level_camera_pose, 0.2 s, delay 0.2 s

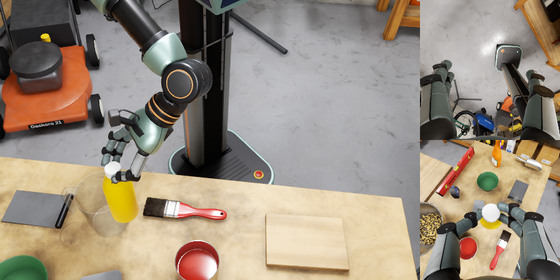R -186 633 448, -62 74 -24, -38 -2 93, 23, tips 0 -19 144, 12 20 146, -12 21 146. L 494 601 1103, 0 100 0, -79 0 -61, 126, tips 0 75 145, 12 -74 147, -12 -74 147. Camera 969, 0 77 63, 100 0 0
R454658362438574476462498593023t500500500i500500500m500500500 L624650526500600500421500439126t500500500i500500500m500500500

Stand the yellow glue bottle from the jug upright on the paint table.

R464672354447575460439499579008t500527485i500477491m500475490
